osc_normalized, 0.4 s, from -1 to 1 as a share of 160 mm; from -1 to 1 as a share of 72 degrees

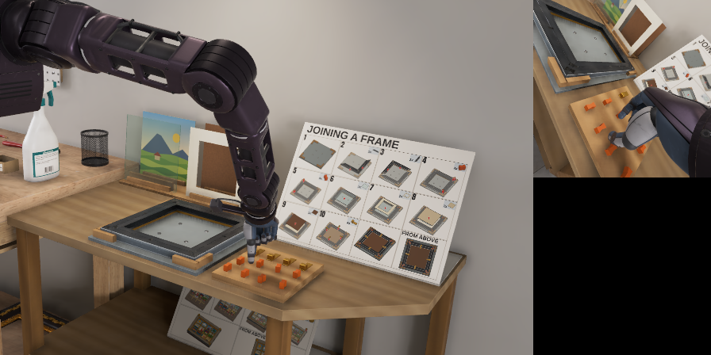R 340 -407 56, 0 0 -100, 91 42 0, 15, tips 13 20 104, 13 58 105, 5 36 62, -8 34 55, -18 33 50. Base. Camera -679 -1005 585, 83 47 -29, 51 -86 6

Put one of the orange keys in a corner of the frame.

[-0.016, 0.011, -0.002, 0.001, 0.001, -0.078, 0.56, -0.006, -0.019, 0.007, -0.006, 0.023, 0.008, 0.000, 0.000, 0.000, 0.002, 0.000, 0.007, 0.000, 0.000, 0.000, 0.000, 0.000, 0.000]
